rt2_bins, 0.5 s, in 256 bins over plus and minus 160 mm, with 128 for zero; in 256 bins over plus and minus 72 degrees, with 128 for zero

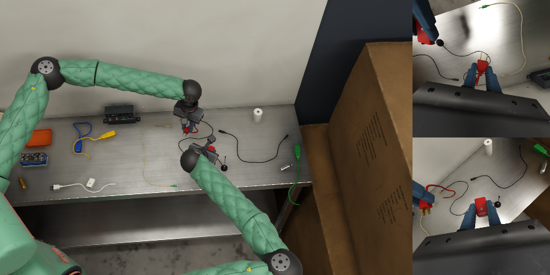R 804 -195 179, 69 7 -72, 8 -100 -2, 24. L 837 -68 197, -14 -1 -99, -14 99 1, 21. Camera 71 -615 1624, 46 27 -85, 53 -85 2

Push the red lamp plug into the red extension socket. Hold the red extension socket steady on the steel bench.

0 120 151 128 127 122 143 254 153 74 118 128 129 138 254
